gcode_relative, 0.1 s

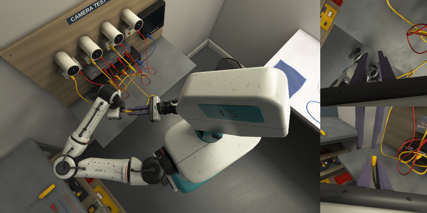R 376 196 124, 48 81 -33, 86 -51 0, 13. L 379 249 157, 0 0 -100, 85 -52 0, 26. Base. Camera 53 242 1038, 27 -21 -94, -51 -86 4

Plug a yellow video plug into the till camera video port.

T1 G91 G1 X2.1 Y-8.4 Z11.3 A-1.0 B0.7 C-1.0 S0.0
T2 G91 G1 X-10.9 Y8.5 Z7.0
